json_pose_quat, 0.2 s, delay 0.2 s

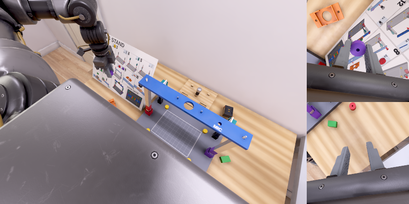R 400 -358 202, 22 43 -88, 89 -46 0, 34. L 346 489 151, 0 0 -100, 87 49 1, 28. Base. Camera 104 41 632, 41 30 -86, 59 -81 0
{"right": {"position": [0.400, -0.358, 0.202], "rotation": [0.128, -0.827, -0.506, -0.211], "gripper": 0.034}, "left": {"position": [0.346, 0.489, 0.151], "rotation": [0.001, 0.505, 0.863, 0.003], "gripper": 0.028}, "base": [0.000, 0.000, 0.000]}

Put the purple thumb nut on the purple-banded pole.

{"right": {"position": [0.400, -0.359, 0.201], "rotation": [0.129, -0.827, -0.506, -0.211]}, "left": {"position": [0.387, 0.404, 0.203], "rotation": [-0.001, 0.506, 0.863, 0.001], "gripper": 0.001}}
